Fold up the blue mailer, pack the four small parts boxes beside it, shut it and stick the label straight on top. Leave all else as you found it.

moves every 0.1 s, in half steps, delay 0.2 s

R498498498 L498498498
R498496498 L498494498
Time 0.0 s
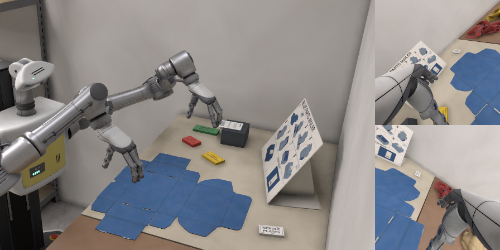C525 R459673538500600500587500451104t509490633i525612635m507613635r489613631e384648485 L522673635500600500413500549103t509510633i525388635m506387635r489387631e476672718

R498490498e502494500 L496488501e503492497
R496480501e502484500 L496480501e502482498
R496470501e502474500 L496470499e502472498
R496462499e502466500 L496462499e503466495
R498454498e502458500 L498452498e503460495
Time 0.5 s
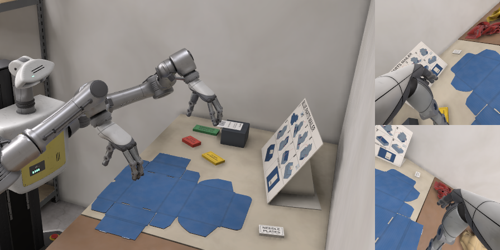C525 R459669538500600500587500451104t509490633i525612635m507613635r489613631e385645485 L521670635500600500413500549103t509510633i525388635m506387635r489387631e476669718

R498448498e500454502 L498446498e505454493
R498446500e500456502 L498446500e505456493
R498452498e502460502 L498450500e505460493
R496456499e502462500 L498454498e503462495
R496460499e502462500 L496458499e503462497
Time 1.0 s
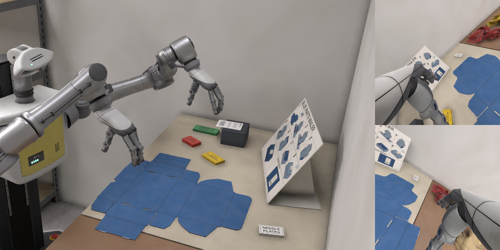C525 R459655537500600500587500451104t509490633i525612635m507613635r489613631e384633486 L522656635500600500413500549103t509510633i525388635m506387635r489387631e476657717

R496458499e502460500 L496458499e502460498
R498456500e502460500 L496456501e503460497
R498456500e502460500 L498456500e503460497
R498456498e502460500 L498456498e503460495
R496458499e502460500 L498456498e503460495
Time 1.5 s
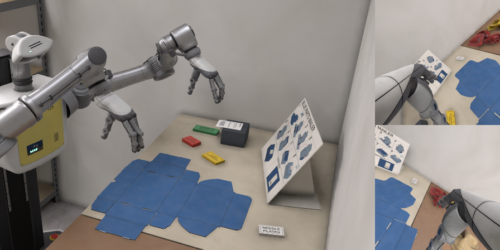C525 R459644538500600500587500451104t509490633i525612635m507613635r489613631e385622486 L522645635500600500413500549103t509510633i525388635m506387635r489387631e476646717

R496456499e502460500 L496454499e503458495
R496456499e502460500 L496454499e502458498
R498456498e502460500 L496454499e503458495
R498454498e502458500 L498452498e503458495
R498454498e502458500 L498452500e503458495
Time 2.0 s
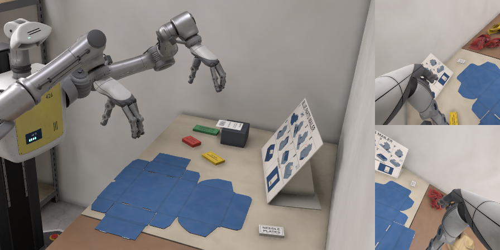C525 R459634537500600500587500451104t509490633i525612635m507613635r489613631e384610486 L522634635500600500413500549103t509510633i525388635m506387635r489387631e476634717

R496454501e502458500 L496454501e503458495
R496456501e502458500 L496456499e503460497
R496454499e502458500 L496454499e503458495
R498452498e502458500 L498452498e503456495
R498454498e502460500 L496454499e503458495
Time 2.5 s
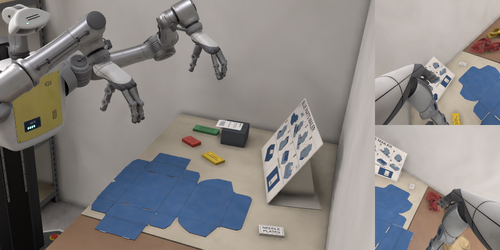C525 R459622538500600500587500451104t509490633i525612635m507613635r489613631e384598486 L522623635500600500413500549103t509510633i525388635m506387635r489387631e476623717

R496456499e502460500 L496454499e503460495
R496456499e502460500 L496454501e503460495
R496456499e502460500 L498456500e503460495
R496462499e502462500 L498462498e502462498
R498470498e502466498 L496468499e500464500
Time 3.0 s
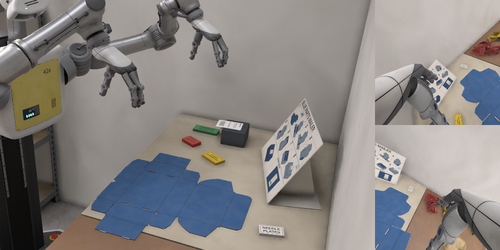C525 R459611537500600500587500451104t509490633i525612635m507613635r489613631e384587486 L522611635500600500413500549103t509510633i525388635m506387635r489387631e476611717

R498480498e502478498 L496478499e502476500
R496488501 L496488499
R496496501
hold
hold
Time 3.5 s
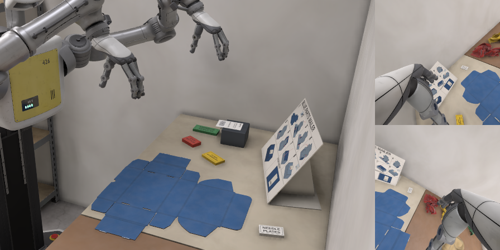C525 R459607538500600500587500451104t509490633i525612635m507613635r489613631e384582485 L522607635500600500413500549103t509510633i525388635m506387635r489387631e476606718

hold
Le508508490
Le521532475
R498498498 Le533560457
Le538570444
Re502502500 Le538570434
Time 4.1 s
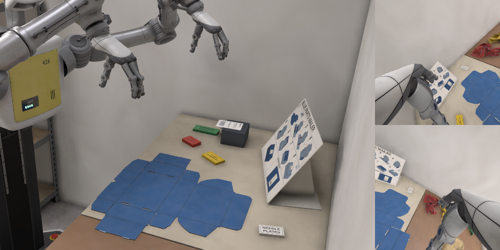C525 R459607538500600500587500451104t509490633i525612635m507613635r489613631e384582485 L521607635500600500413500549103t509510633i525388635m506387635r489387631e479612714

Le535562428
L496498499e523544448
hold
hold
hold
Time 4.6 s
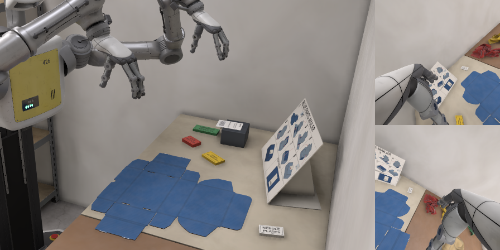C525 R459607537500600500587500451104t509490633i525612635m507613635r489613631e384582485 L522607635500600499413500549103t509510633i525388635m506387635r489387631e485624702

B496502504
B484506515
B469512529
B457517541
B450519547
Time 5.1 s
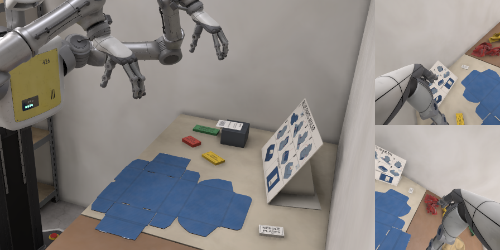C525 R460608542499600501588501453104t509490633i525612635m507613635r489613631e386582492 L520608641499600501412499547103t509510633i525388635m506387635r489387631e478624713

B449519548
B455517543
B467513532
B483507517
hold
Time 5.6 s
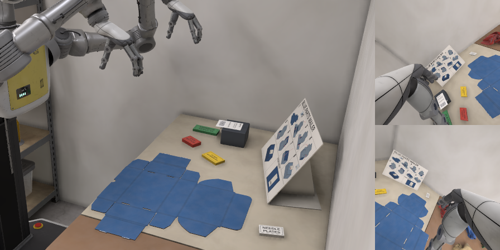C525 R451606586500600499595500469104t509490633i525612635m507613635r489613631e389582518 L494607693500600499405500531103t509510633i525388635m506387635r489387631e446624750

hold
hold
hold
hold
hold
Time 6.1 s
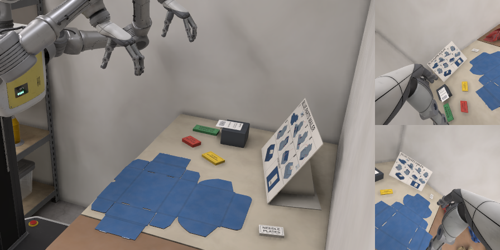C525 R452607585500600500595500469104t509490633i525612635m507613635r489613631e390582520 L494607693499600500405500531103t509510633i525388635m506387635r489387631e444624752

hold
hold
hold
hold
hold
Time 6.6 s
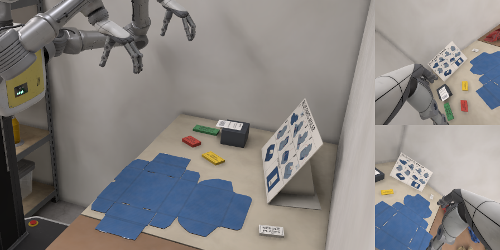C525 R452607586500600500595500469104t509490633i525612635m507613635r489613631e390582520 L493607694500600500405500531103t509510633i525388635m506387635r489387631e444624752

Li498500500m499509500r500503500
Li496500500m499532493r499526500
Li493500500m499556471r499558482
Li493500500m501552453r500563454
Lm502531455r501539446
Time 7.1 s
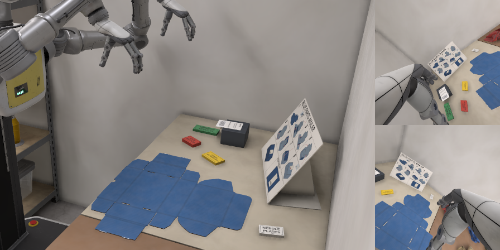C525 R452607586500600500595500469104t509490633i525612635m507613635r489613631e390582520 L493607694500600500405500531089t509510633i521388635m505422627r488416630e444624752

Lr502514463
Lm500502490r501502486
Lm500501496r501501493
Lm500500498r500499495
Ri499500500m500497500
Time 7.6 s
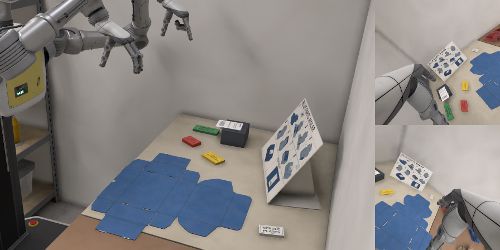C525 R452607586500600500595500469104t509490633i525612635m507613635r489613631e390582520 L493607694500600500405500531073t509510633i516388634m507453581r489457575e444624752

Ri497500500m499479497r499486501
Ri494500500m499449481r499458493
Ri493500499m500441454r500435464
Rm501459451r501448445
Rm501485466r502474453
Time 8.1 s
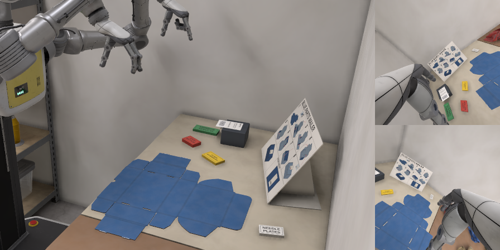C525 R452607586500600500595500469087t509490633i520612635m506574625r488583629e390582520 L493607694500600500405500531073t509510633i516388634m507453580r489456572e444624752

hold
Rm500500496r501499493
Rr500501495
Rr500501496
R496504504504500500500
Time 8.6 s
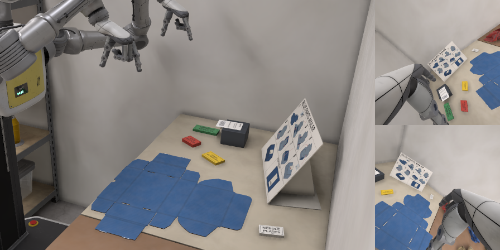C525 R452607586500600500595500469074t509490633i517612634m506547581r490543574e390582520 L493607694500600500405500531073t509510633i516388634m507453580r489456572e444624752

R496512514512500502500
R497522530524502504500e508524496
R497530546536504505500e508532492
R493536560548504509500e510544490
R487536574560508513500e512558488
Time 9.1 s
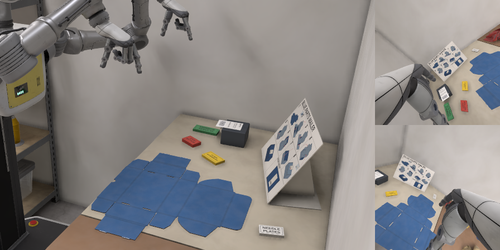C525 R452611593498599515595507469074t509490633i517612634m506547581r489544571e391586519 L493607694500600500405500531073t509510633i516388634m507453580r489456572e444624752

R482534586574514521500e512570486
R476524592587520528500e508578484
R472510595597526540500e504588482
R470490589605530552500e500600482
R473470577611534564500e494610480
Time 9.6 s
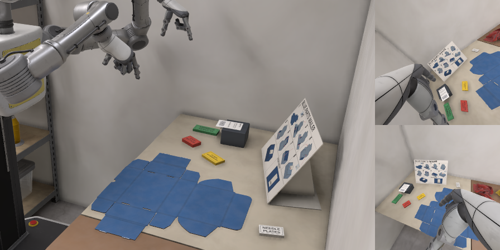C525 R448617615488572568587541472074t509490633i517612634m506547581r489544571e393602515 L493607694500600500405500531073t509510633i516388634m507453580r489456572e444624752

R483454556615538576500e486614482
R495442532618538588500e484620490
R508440502618536598500e474624490
R524448474616534604500e468620495
R541464447616532610500e462618499
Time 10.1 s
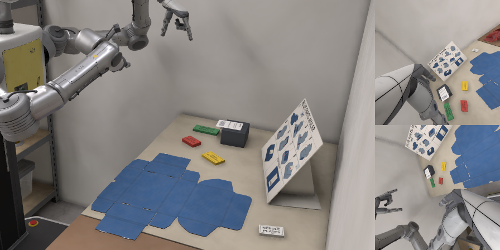C525 R445603632503475597536591522074t509490633i517612634m506547581r489544571e389629512 L493607694500600500405500531073t509510633i516388634m507453580r489456572e444624752

R553490425616530612500e456622505
R560522409616528614500e450618509
R562558397614528614500e444614511
R558596393612528614500e438608513
R544626395610530612500e434602517
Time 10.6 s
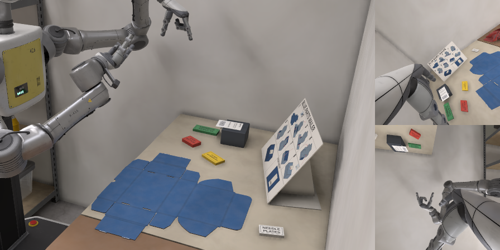C525 R461599613576444533481530593074t509490633i517612634m506547581r489544571e377656511 L493607694500600500405500531073t509510633i516388634m507453580r489456572e444624752

R526650403604530608500e432592519
R506670416598532604500e430584521
R485678430590536596500e432574521
R463676447582538590500e436564523
R447670461574538585500e438556521
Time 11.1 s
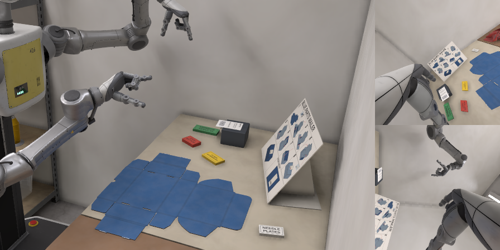C525 R469644585592537491532436570074t509490633i517612634m506547581r489544571e360677515 L493607694500600500405500531073t509510633i516388634m507453580r489456572e444624752

R433656473563536577500e442546521
R428636483551534569500e450538519
R426616489543532561500e456530517
R430596495535528551500e462524513
R438574499527524542500e470518511
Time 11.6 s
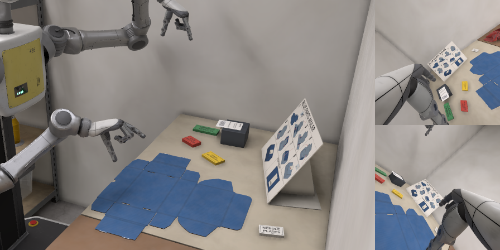C525 R454682579552585503583448522074t509490633i517612634m506547581r489544571e344689520 L493607694500600500405500531073t509510633i516388634m507453580r489456572e444624752

R450554499519518534500
R464536501510512524500
R480518500504506512500
R490506500
hold
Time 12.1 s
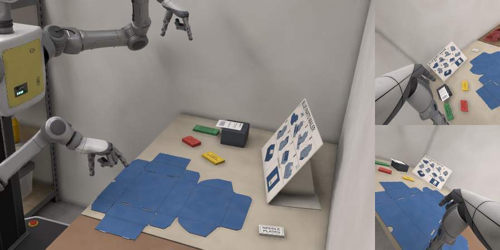C525 R439699579526596514597474498074t509490633i517612634m506547581r489544571e338693522 L493607694500600500405500531073t509510633i516388634m507453580r489456572e444624752

hold
R498498500500500500500
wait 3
R496496500
hold
R498498498
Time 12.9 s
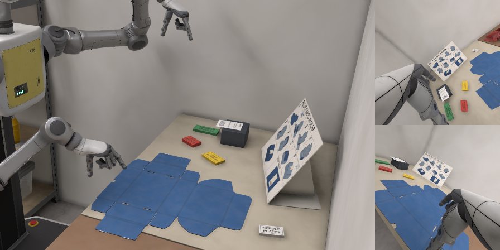C525 R439699579526596514597474498074t509490633i517612634m506547581r489544571e338693522 L493607694500600500405500531073t509510633i516388634m507453580r489456572e444624752

hold
hold
Re498518520
Re495542548
Re493556570
R498498502e494556582
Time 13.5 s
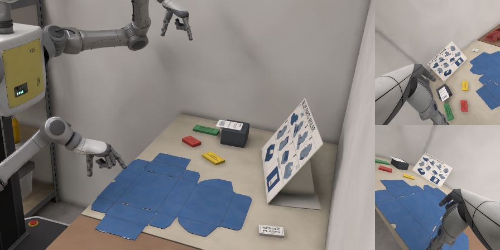C525 R439699579526596514597474498074t509490633i517612634m506547581r489544571e337697527 L493607694500600500405500531073t509510633i516388634m507453580r489456572e444624752

Re498554588
Re500546582
Re503528552
hold
hold
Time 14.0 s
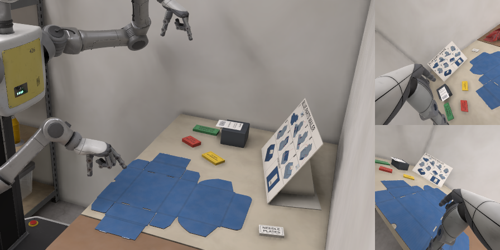C525 R439699579526596514597474498074t509490633i517612634m506547581r489544571e336709546 L493607694500600500405500531073t509510633i516388634m507453580r489456572e444624752

hold
R498502508500502500500t501504501i500492502 L493528468500510500500t501496501i500507502e490500514
R500506518500504500500t501508501i499488502 L491560438500520500500t501493501i500508502e479496530
R502506524500506498500t502510500i500487501 L489576424500526500500i500507501e477494532
R502506524500506498500t502511500i500488499 L487576424498526500500t501496500e484490520
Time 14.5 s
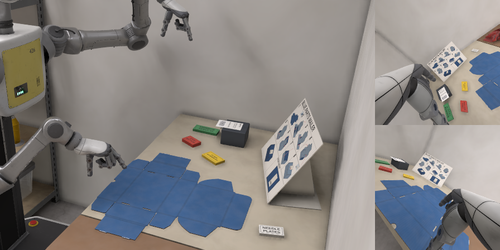C525 R439699581526596513597474497066t509494634i517605635m506547581r489544571e337710548 L493613688500600500407500537067t509506634i516393636m507453580r489456572e442624755

R500508522500506498500t502510500i500490496 L487578422498526500500t500492501i500509501m500500499r500500499e498516502
R500508522500506498500t502510497i500490493 L489576422498526498500t500501500i500499500m500500501r500501500
R502508522500506500500t502510493i499490490 L489578422498526500500t500501500i500498500
R504508524502506500500t502510490i500490492 L489576422498524500500m500500501
R502508522500506498500t502510491i500496495 L487576422500524500500
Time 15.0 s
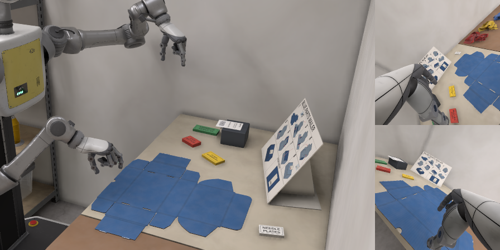C525 R440701587528595512596473492042t512509633i517588630m506547581r489544571e338713556 L491631670500600500417500555058t510501635i516399636m507453580r489457571e443629754

R500508522500504498500t501504495i501497498 L487574422500526498500r500499500
R500506522500504498500i500498500 L489574424498526498500e515568448
R502506524502506498500t500500499 L489574424498524500500e511570448
R502508524500506498500t500501500 L489576424500524500500
R502508522500506498500t500503500 L489574424500524500500
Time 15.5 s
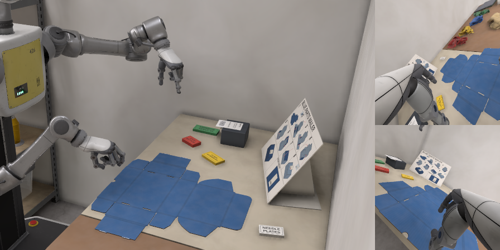C525 R441704593529595511595472487029t514518623i517580624m506547581r489544571e338715563 L488651650500600500431500573061t510502634i516396636m507453581r489456572e447644742

R500508522t500501500i500498499e506504516 L489574424498526498500
R500506522500506500500t500506500i501493498m500500498r500500498e510500506 L489574424498526498500
R502506524500506500500t500501500i500500499m500499500r500499500e512498500 L489574424500524500500
R502506522502506498500t500502500i500499500r500499500e510498500 L489574424500524500500
R502508522502504498500i499504501m500500501r500500501e510500500 L489576424498524498500
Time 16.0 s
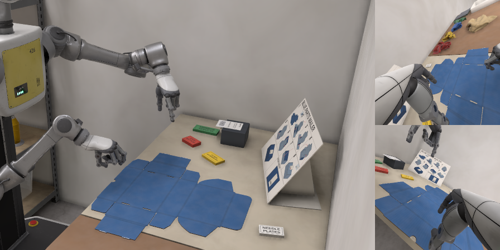C525 R443706599530595509594472482023t515522622i517575623m506547579r489544570e339715567 L486671631500600500450500586061t510502634i516396636m507453581r489456572e449656728

R502508524500504498500e512498500 L491576426498524498500
R502506524500506498500e514496500 L491570432498526500500
R502506524500506500500e514498500 L489566440500528500500
R502508522500506500500e514498502 L489558450500530498500
R502508522500506498500e514498502 L493550460498534498500
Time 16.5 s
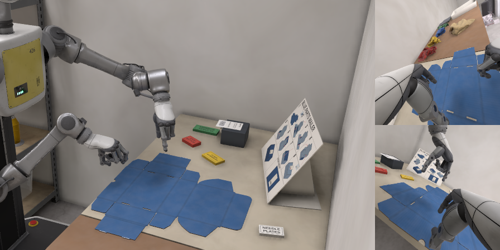C525 R444708605532594508593470477024t515523622i517579624m506547580r489543571e342715567 L484691612499600500471500596061t510502634i516396636m507453581r489456572e449664714

R500508524e514498500 L493546466498536500500
R502508524500504500500e516498500 L491544468498536500500
R502506522502506500500e518496502 L491544470498536500500
R502506522502506498500e516496502 L489542472500534500500
R500502514 L494524484500522498500
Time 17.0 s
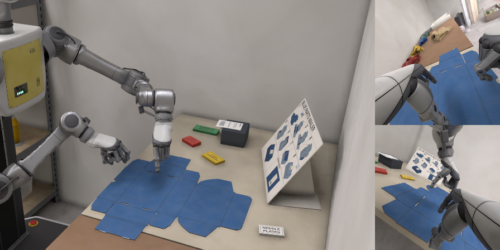C525 R445711611533594506591470473024t515523622i517579624m506547580r489543571e345714568 L482705601500600500502500600061t510502634i516396636m507453581r489456572e449665705

R498500506 L496506494
hold
hold
hold
hold
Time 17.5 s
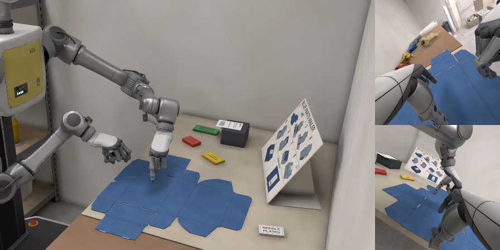C525 R445711614534594506591469471024t515523622i517579624m506547580r489543571e346714568 L481710598500600500515500599061t510502634i516396636m507453581r489456572e450665701

R498500498
R498500498
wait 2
R500510500 L496518500
R500520500 L496540500
R498524498 L496552500
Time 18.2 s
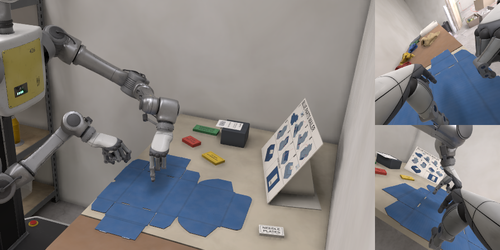C525 R446712613534594506591469471024t515523622i517579624m506547580r489543571e346714568 L481711598500600500515500599061t510502634i516396636m507453581r489456572e449666701

R498524498 L496550498
R498524498 L496542500
R498524498 L498532500
R500524500 L498526500500500500500
R500524500e498500492 L498522500
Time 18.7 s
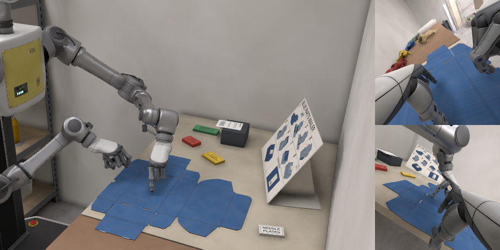C525 R446719613534594506591469471024t515523622i517579624m506547580r489543571e342715567 L481723598500600500515500599061t510502634i516396636m507453581r489456572e446671700

R498514500 L498518502t500499500i500501500
R500506498 L498518502t500490501i501509501m500500497r500500498
Lt500481502i501518502r500500497
Lt500478501i501521501m500500496r500500497
Lt501480501i501518501m500500497r500500497
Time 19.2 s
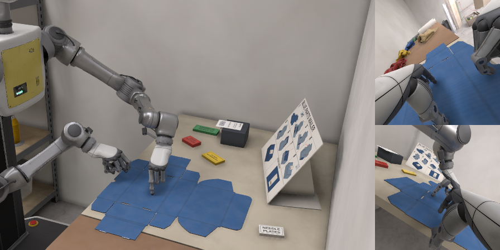C525 R446722613534594506591469471024t515523622i517579624m506547580r489543571e341715566 L481724598501600499515501599062t510504634i516397636m507453579r489456571e446671699

Lt500483501m500500497r500500497
Lt500488501i501509501m500500497r500500497
R502496500 Lt500493500i501505500m500500497r500500497
Lt500496500i501502500m500500497r500499497
Lt499498500i501500500m500500497r500499497
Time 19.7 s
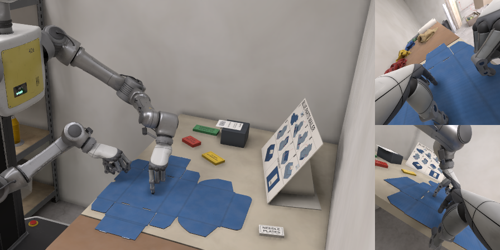C525 R446722613534594506591469471024t515523622i517579624m506547580r489543571e341715566 L481723598501600499515501599053t511497635i516403636m507453574r489456566e446671699

Lt499500500i500498500
Lt499501500i500497500m500500501r500500501
R500504500 L496522504t499502500i500496500m500500503r500500503
R500510500 L494526504m500500504r500501504
R500512500 L492528506t499503500i500495500m500500503r500501503
